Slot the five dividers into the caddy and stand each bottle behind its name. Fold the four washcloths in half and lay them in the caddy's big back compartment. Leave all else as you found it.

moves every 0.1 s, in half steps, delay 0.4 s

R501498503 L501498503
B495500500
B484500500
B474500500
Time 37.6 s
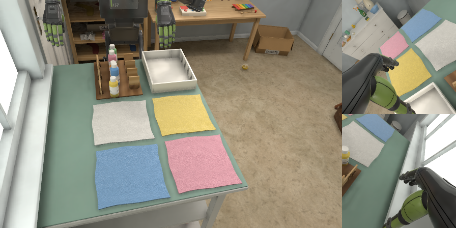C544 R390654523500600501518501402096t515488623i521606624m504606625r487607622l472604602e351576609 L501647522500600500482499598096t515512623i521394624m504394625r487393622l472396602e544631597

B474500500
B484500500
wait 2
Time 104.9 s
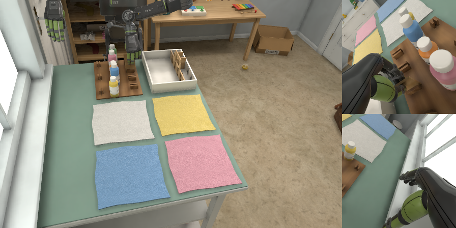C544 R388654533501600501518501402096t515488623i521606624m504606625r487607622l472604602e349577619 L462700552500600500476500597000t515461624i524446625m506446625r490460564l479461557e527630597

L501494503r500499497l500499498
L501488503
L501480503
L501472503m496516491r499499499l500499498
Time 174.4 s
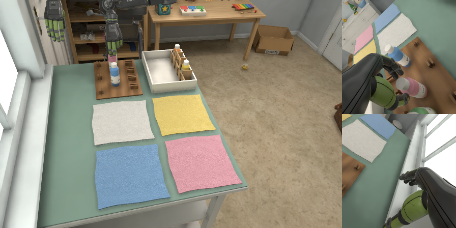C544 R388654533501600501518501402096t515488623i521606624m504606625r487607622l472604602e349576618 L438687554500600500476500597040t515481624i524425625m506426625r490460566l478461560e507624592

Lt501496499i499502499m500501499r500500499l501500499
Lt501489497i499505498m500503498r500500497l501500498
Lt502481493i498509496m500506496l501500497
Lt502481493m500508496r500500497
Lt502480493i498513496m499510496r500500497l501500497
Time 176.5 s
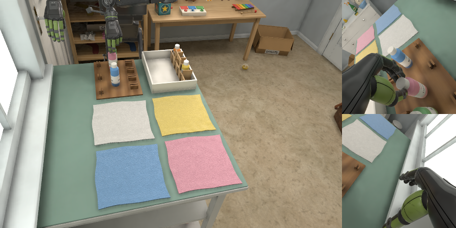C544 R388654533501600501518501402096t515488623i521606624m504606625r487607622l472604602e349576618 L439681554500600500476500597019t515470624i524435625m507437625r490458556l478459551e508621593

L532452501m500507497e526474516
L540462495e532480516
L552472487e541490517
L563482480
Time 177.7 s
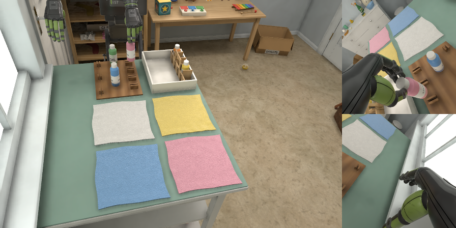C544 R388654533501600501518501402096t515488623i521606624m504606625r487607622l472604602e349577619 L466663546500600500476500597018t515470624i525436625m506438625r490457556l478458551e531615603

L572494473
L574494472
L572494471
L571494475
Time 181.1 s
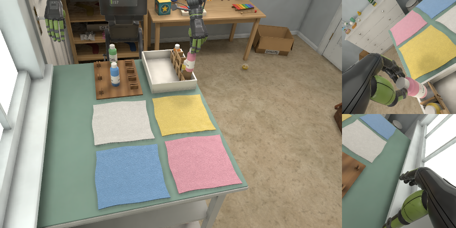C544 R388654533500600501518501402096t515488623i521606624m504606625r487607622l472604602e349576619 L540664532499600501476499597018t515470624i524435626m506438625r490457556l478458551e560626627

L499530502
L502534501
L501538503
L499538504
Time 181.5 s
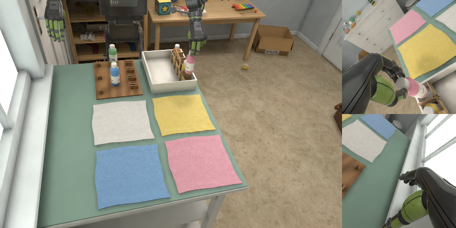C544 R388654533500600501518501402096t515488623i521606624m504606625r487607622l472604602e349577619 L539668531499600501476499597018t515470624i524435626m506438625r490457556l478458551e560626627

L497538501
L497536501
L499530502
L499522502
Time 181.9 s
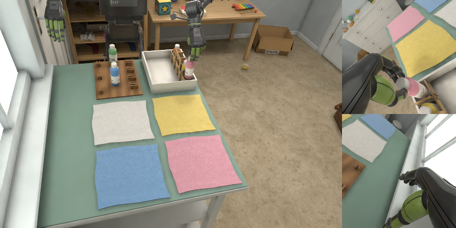C544 R388654533500600501518501402096t515488623i521606624m504606625r487607622l472604602e349577619 L539676531499600501476499597018t515470624i524435626m506438625r490457556l478458551e561629627

L499516502498500499500
L499510502
L499506502
L497506501
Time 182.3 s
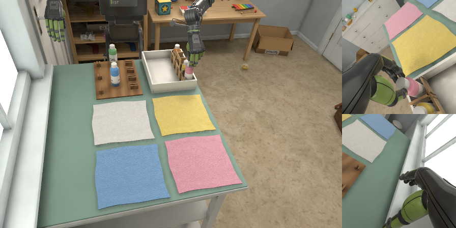C544 R388654533500600501518501402096t515488623i521606624m504606625r487607622l472604602e349577619 L539684531499600501476499597018t515470624i524435626m506438625r490457556l478458551e561634627

L499504502
L499502502
hold
hold
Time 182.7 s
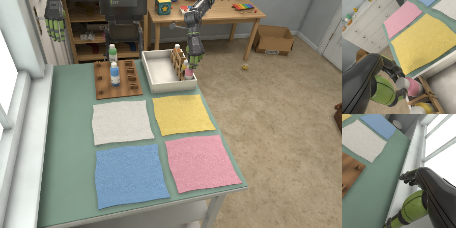C544 R388654533500600501518501402096t515488623i521606624m504606625r487607622l472604602e349577619 L539686531500600500476500597018t515470624i524435626m506438625r490457556l478458551e562634627

hold
L499498502t501490497i499507498m500503499
Lt499500500i500501500m500501500
Lt500502500i500498500m500498500
Lt500504500i500496500m500496500
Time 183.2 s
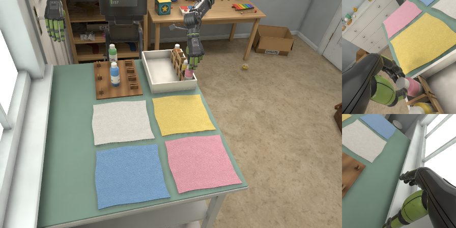C544 R388654533500600501518501402096t515488623i521606624m504606625r487607622l472604602e349577619 L539687531500600500476500597018t515470624i524435626m506438625r490457556l478458551e562635627

Lt501508500i500491500m500490500r500501502l500501501
Lm500490500r500503503l501503503
Lt500505500i500496500m501494500r500501505l500501504
Lt500501500r500501504l500501503
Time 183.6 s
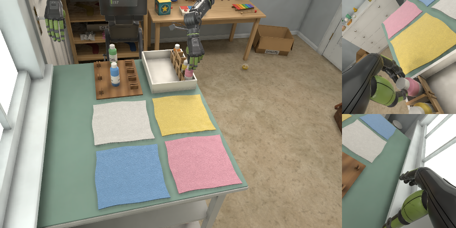C544 R388654533500600501518501402096t515488623i521606624m504606625r487607622l472604602e349577619 L539687531500600500476500597022t514472624i524434626m506437625r490457556l478458551e562635627

L499490504l500499504
L499478504r500500502l501501504e498484499
L499470502r500500502l501501504
L497468501r500500502
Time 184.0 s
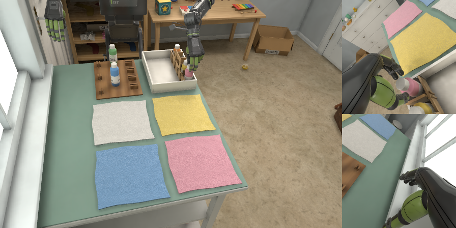C544 R388654533500600501518501402096t515488623i521606624m504606625r487607622l472604602e349577619 L539687531500600500476500597038t515479624i524426626m506427625r490459560l478460554e562635627

L497466501t500501500m500499500r500500502
L499460502r500500502
L499456502i499499500r500500502
L499454502t500501500m500499500
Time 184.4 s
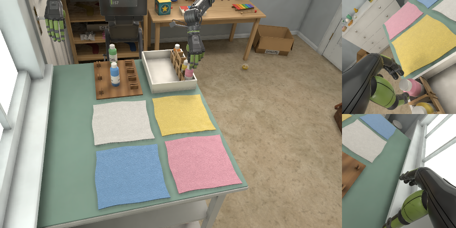C544 R388654533500600501518501402096t515488623i521606624m504606625r487607622l472604602e349577619 L539682531500600500476500597037t515479624i524427626m507427625r490459563l479461559e561632627

L499464502
hold
hold
hold
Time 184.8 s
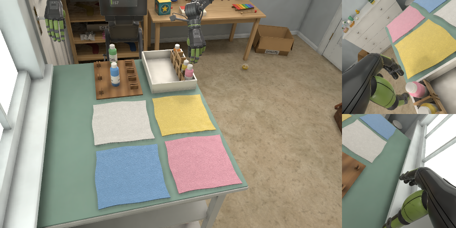C544 R388654533500600501518501402096t515488623i521606624m504606625r487607622l472604602e349577619 L539675531500600500476500597038t515480624i524426626m507426625r490459565l479461559e561630627

L499498502
L497498503
L482498508
L465498515
L442496524
L423496529
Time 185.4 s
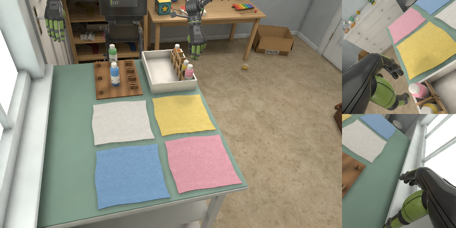C544 R388654533500600501518501402096t515488623i521606624m504606625r487607622l472604602e349577619 L539672531500600500476500597040t515480624i523426626m507426625r490459566l479461559e561629627

L416498531e491488488
L416500531t500501500m500499500e488484485
L418500532
L418500532
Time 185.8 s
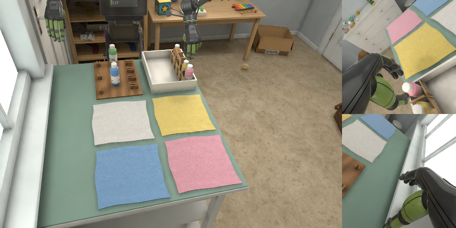C544 R388654533500600501518501402096t515488623i521606624m504606625r487607622l472604602e349577619 L532672534500600500476500597040t515480624i523426626m507426625r490459566l479461559e561628627

L419496530
L418496532i500499500
L416498531
L416498531e466482466
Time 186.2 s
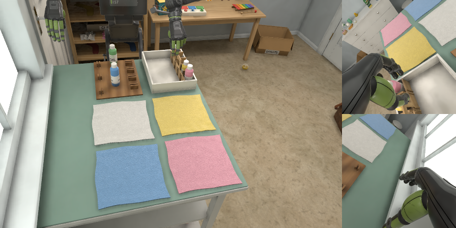C544 R388654533500600501518501402096t515488623i521606624m504606625r487607622l472604602e349576618 L512672542500600500476500597041t515481624i523426626m507425625r490459566l479461559e557625622

L418500532
L418498532t500501500
L418498532
L420498532
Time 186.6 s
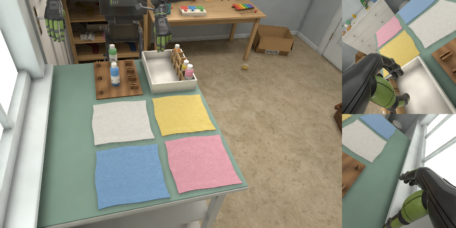C544 R388654533500600501518501402096t515488623i521606624m504606625r487607622l472604602e349576618 L497672547500600500476500597041t515481624i523425626m507425625r490459566l479461559e553624617

L420500532e444486462
L418500532m500499500e435482463
L418498532
L420498532
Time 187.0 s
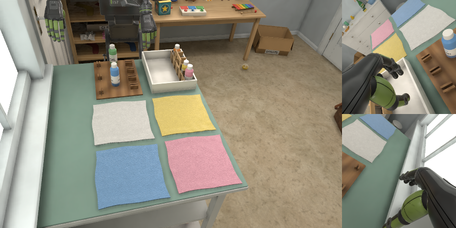C544 R388654533500600501518501402096t515488623i521606624m504606625r487607622l472604602e349576618 L479672554500600500476500597042t515482624i523425626m507425625r490459566l479461559e544621609

L420498532
L422500533
L430506528
L442512524
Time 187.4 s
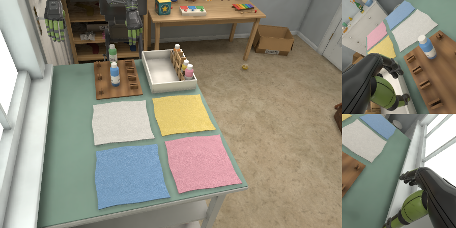C544 R388654533500600501518501402096t515488623i521606624m504606625r487607622l472604602e349576618 L461672560500600500476500597042t515482624i523425626m507424625r490459566l479461559e530618601

L459520519e455504488
L471524515
L481520510
L486516508
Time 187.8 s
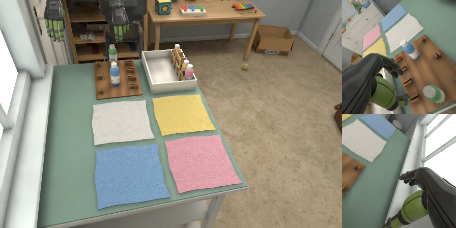C544 R388654533501600501518501402096t515488623i521606624m504606625r487607622l472604602e349576618 L442673567500600500476500597042t515482624i523425626m507424625r490459566l479461559e512618595

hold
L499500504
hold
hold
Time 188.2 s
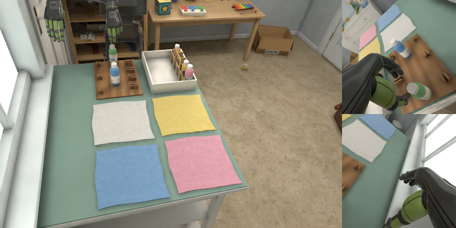C544 R388654533500600501518501402096t515488623i521606624m504606625r487607622l472604602e349576618 L436678570500600501476499597042t515482624i523425626m507424625r490459566l479461559e506619593

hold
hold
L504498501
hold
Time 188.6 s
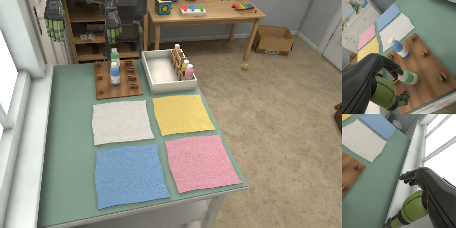C544 R388654533501600501518501402096t515488623i521606624m504606625r487607622l472604602e349576618 L436679570500600501476499597042t515482624i523425626m507424625r490459566l479461559e506620593

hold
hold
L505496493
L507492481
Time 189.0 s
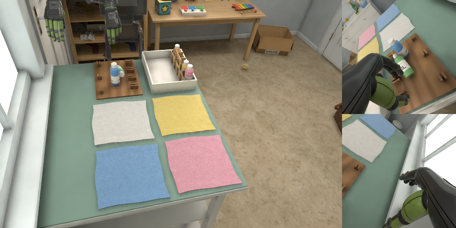C544 R388654533501600501518501402096t515488623i521606624m504606625r487607622l472604602e349576618 L436679570500600501476499597042t515482624i523425626m507424625r490459566l479461559e506620593

L509486469
L511482459
L514484450
L515488442
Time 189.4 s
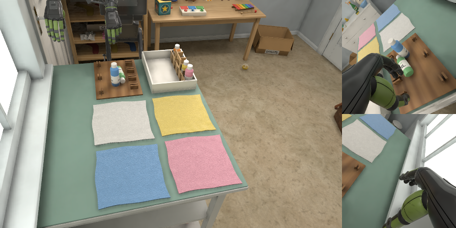C544 R388654533501600501518501402096t515488623i521606624m504606625r487607622l472604602e349576618 L436678569500600501476499597042t515482624i523425626m507424625r490459566l479461559e506620593

L518494434e502500501
L518496428
L519496424
L519498424
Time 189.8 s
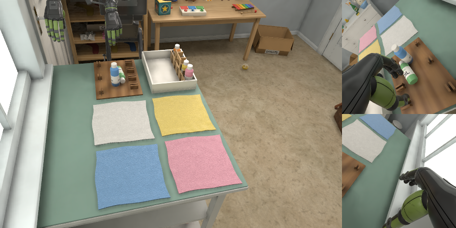C544 R388654533501600501518501402096t515488623i521606624m504606625r487607622l472604602e349576618 L438675559500600501476499597042t515482624i523425626m507424625r490459566l479461559e509620593

L517498423
L516498427
L516498440
L513502454e484506496
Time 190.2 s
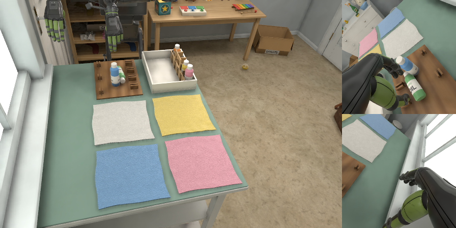C544 R388654533501600501518501402096t515488623i521606624m504606625r487607622l472604602e349576619 L441675544500600501476499597042t515482624i523425626m507424625r490459566l479461559e509621593

L508506471
L506506485
L503506492
L502504494
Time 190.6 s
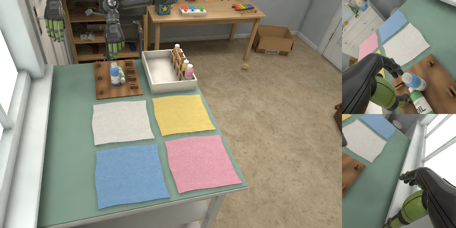C544 R388654533501600501518501402096t515488623i521606624m504606625r487607622l472604602e349576619 L445676527500600501476499597043t515482624i523425626m507424625r490459566l479461559e505624592

hold
hold
hold
L503502503m500501500
